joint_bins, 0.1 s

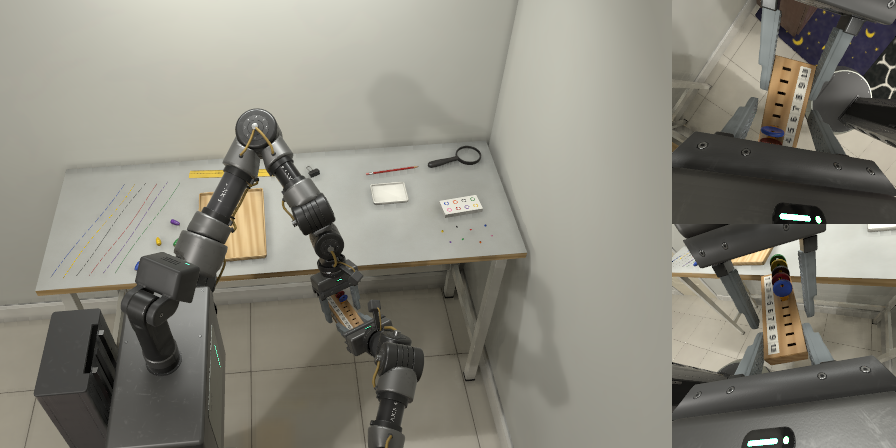R joints 79 -3 -73 78 -57 19 -121, 440 225 114, -36 77 -53, 91 42 0, 50. L joints -38 131 39 134 -41 12 -75, 424 261 117, 15 -32 -93, -90 -43 0, 70. Torso joints 599. Camera 328 -728 1519, 6 67 -74, 100 -9 -1

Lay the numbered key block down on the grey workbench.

128 128 128 128 128 128 128 92 128 128 128 128 128 128 128 162 128
